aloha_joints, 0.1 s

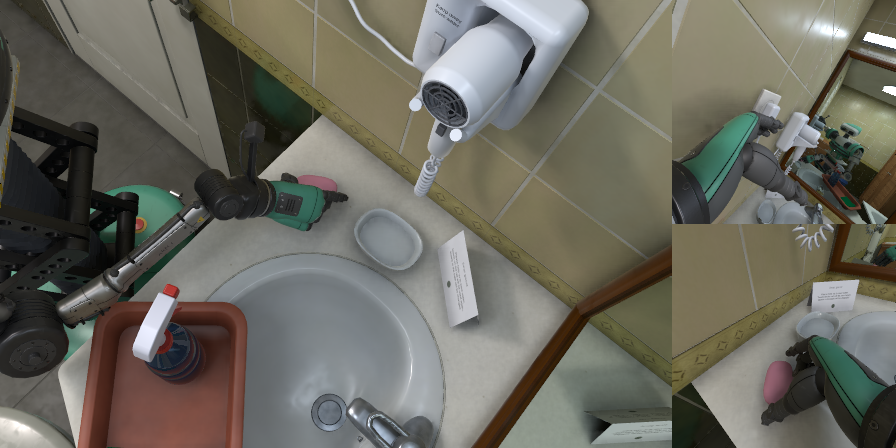R joints 18 21 -33 103 6 -57 77, 541 -58 24, 25 54 -81, 91 -41 0, 66, tips 15 -8 124, 15 101 125, 6 44 74, -10 40 66, -21 39 59. L joints 3 101 26 138 56 -17 126, 419 103 520, 30 -92 -24, -92 -21 -33, 96, tips 15 12 123, 21 -106 124, 4 -106 125, -13 -107 122, -28 -104 102. Torso joints 317. Camera 495 -514 1005, 7 37 -93, 100 -7 5
[0.060, 1.756, 0.459, 2.413, 0.969, -0.303, 2.199, 1.00, 0.015, 0.012, 0.123, 0.021, -0.106, 0.124, 0.004, -0.106, 0.125, -0.013, -0.107, 0.122, -0.028, -0.104, 0.102, 0.309, 0.363, -0.568, 1.791, 0.098, -0.988, 1.338, 0.68, 0.015, -0.008, 0.124, 0.015, 0.101, 0.125, 0.006, 0.044, 0.074, -0.010, 0.040, 0.066, -0.021, 0.039, 0.059, 0.317]

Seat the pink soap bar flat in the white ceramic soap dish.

[0.060, 1.758, 0.460, 2.412, 0.970, -0.303, 2.200, 1.00, 0.015, 0.012, 0.123, 0.021, -0.106, 0.124, 0.004, -0.106, 0.125, -0.013, -0.107, 0.122, -0.028, -0.104, 0.102, 0.314, 0.363, -0.585, 1.763, 0.087, -0.962, 1.354, 0.60, 0.015, 0.000, 0.124, 0.015, 0.093, 0.125, 0.006, 0.044, 0.074, -0.010, 0.040, 0.066, -0.021, 0.039, 0.060, 0.316]
